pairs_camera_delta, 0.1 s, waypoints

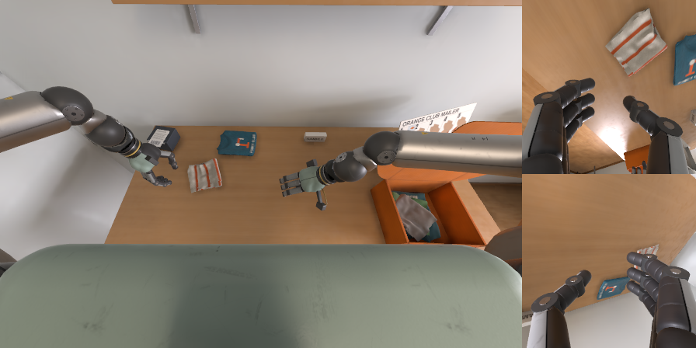R 113 46 630, -47 28 84, -86 6 -50, 49, tips 0 -34 145, 23 33 147, 0 33 146, -23 32 146. L -335 -5 632, 20 44 88, 48 -82 30, 39, tips 0 29 145, 23 -28 147, 0 -28 147, -23 -28 147. Base. Head 0 60. Camera 1621, 0 -49 -87

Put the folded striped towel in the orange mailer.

R: position x=+0 y=+0 z=+0 rotation rx=+0.0 ry=-0.1 rz=+0.1 grip=-1 thumb thumb_x=+0 thumb_y=+0 thumb_z=+0 index index_x=+0 index_y=+0 index_z=+0 middle middle_x=+0 middle_y=+0 middle_z=+0 ring ring_x=+0 ring_y=-1 ring_z=+0 | L: position x=+0 y=+0 z=+0 rotation rx=+0.2 ry=+0.0 rz=+0.2 grip=+1 thumb thumb_x=+0 thumb_y=-1 thumb_z=+0 index index_x=+0 index_y=+0 index_z=+0 middle middle_x=+0 middle_y=+0 middle_z=+0 ring ring_x=+0 ring_y=+0 ring_z=+0 | base forward=+15 left=+57 turn_left=+0.0 | head pan=-0.2 tilt=-0.1
